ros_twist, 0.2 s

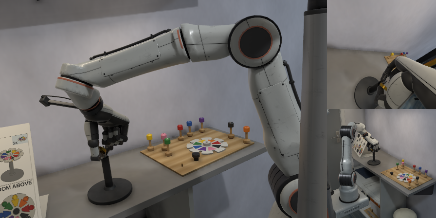R 510 305 124, 0 7 -100, 65 -75 -5, 5, tips 25 46 155, 26 82 154, 9 64 89, -14 61 79, -32 60 72. Base. Camera -257 548 469, 82 -51 -26, -55 -83 -10

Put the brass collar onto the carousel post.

twist: {linear: {x: 0.000, y: -0.001, z: 0.002}, angular: {x: 0.09, y: 0.11, z: -0.04}}
gripper: {position: 0.000}
thumb: {thumb_x: 0.000, thumb_y: 0.000, thumb_z: 0.000}
index: {index_x: 0.000, index_y: 0.000, index_z: 0.000}
middle: {middle_x: 0.000, middle_y: 0.000, middle_z: 0.000}
ring: {ring_x: 0.000, ring_y: 0.000, ring_z: 0.000}
little: {little_x: 0.000, little_y: 0.000, little_z: 0.000}
cmd_vel: {linear: {x: 0.000, y: 0.000}, angular: {z: 0.00}}
